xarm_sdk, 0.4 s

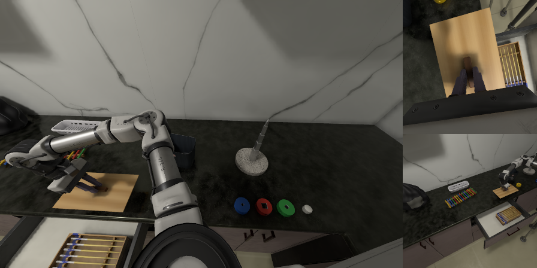R 586 326 967, -11 -37 -92, -96 29 0, 16. Base. Head -14 43. Camera 251 -20 1480, 71 -17 -68, -24 -97 0
arm.set_servo_cartesian([585.6, 325.7, 967.0, -179.8, -22.7, -107.1])
arm.set_gripper_position(120)
base.move(0.0, 0.0, 0.0)
head.move(-13.7, 42.9)

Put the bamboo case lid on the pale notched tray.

arm.set_servo_cartesian([503.3, 377.2, 954.3, -179.7, -22.8, -107.0])
arm.set_gripper_position(0)
